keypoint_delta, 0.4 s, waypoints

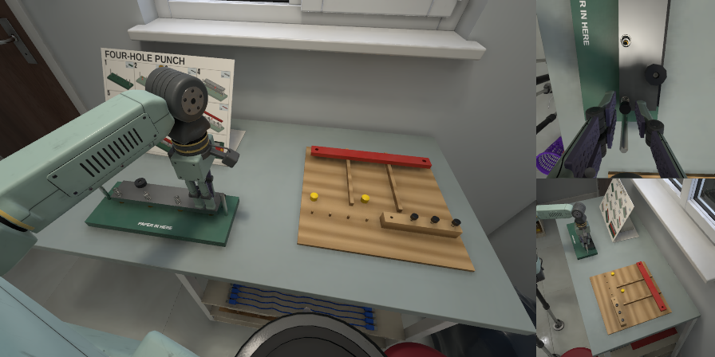R -140 418 338, 0 100 -1, 16 1 99, 24. Base. Camera 504, 0 73 69, 100 0 0

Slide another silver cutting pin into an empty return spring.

R522441499 B500500500
